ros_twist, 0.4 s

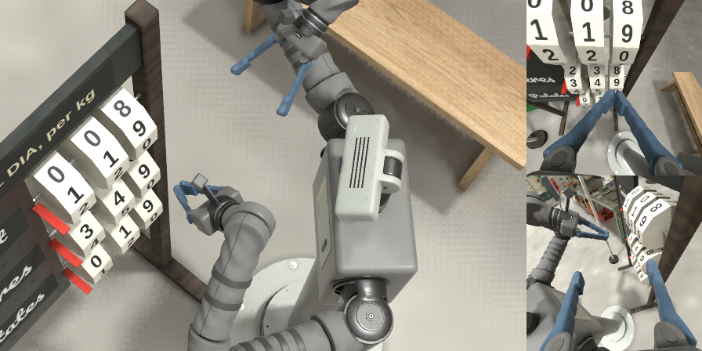R 262 -205 1428, 60 60 -53, 66 -75 -10, 124. L 423 -13 1342, 50 -57 -66, -77 -63 -4, 0. Camera 416 667 3048, -9 -38 -92, -100 3 8

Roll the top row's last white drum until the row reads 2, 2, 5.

right_twist: {linear: {x: 0.000, y: 0.000, z: 0.000}, angular: {x: 0.00, y: 0.00, z: 0.00}}
right_gripper: {position: 0.124}
left_twist: {linear: {x: 0.095, y: -0.160, z: -0.035}, angular: {x: 0.10, y: 0.21, z: 0.31}}
left_gripper: {position: 0.000}
